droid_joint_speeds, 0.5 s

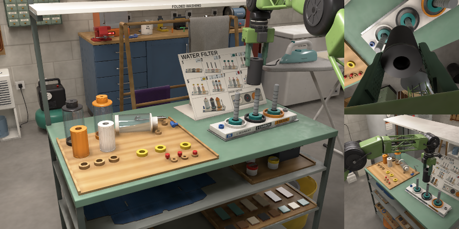R joints 12 48 48 0 84 -3, 1043 -214 265, 0 1 -100, -16 -99 -1, 55. Torso joints 546. Base. Camera -68 567 592, 86 -34 -38, -36 -93 0

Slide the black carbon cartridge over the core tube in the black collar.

[0.03, 0.02, 0.03, -0.01, -0.05, -0.01, 0.58, 0.000, 0.000, 0.000, 0.000]
